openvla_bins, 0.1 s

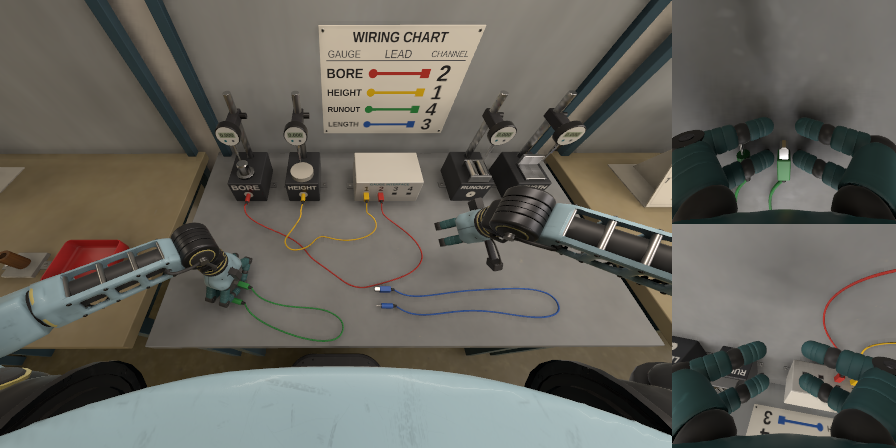R 299 18 590, 6 15 99, -98 20 3, 29, tips 19 -23 109, 19 23 109, -19 22 109, -19 -22 109. L -265 161 641, 0 54 84, 29 -80 52, 18, tips 19 17 108, 19 -17 108, -19 -17 108, -19 16 108. Base. Head 0 57. Camera 618, 0 -54 -84

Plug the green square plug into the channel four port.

128 128 128 128 128 128 66 128 128 128 128 128 128 128 128 128 128 128 128 128 128 128 128 128 128 29 128 126 127 128 130 126 128 130 126 128 126 126 128 128 128 128 128
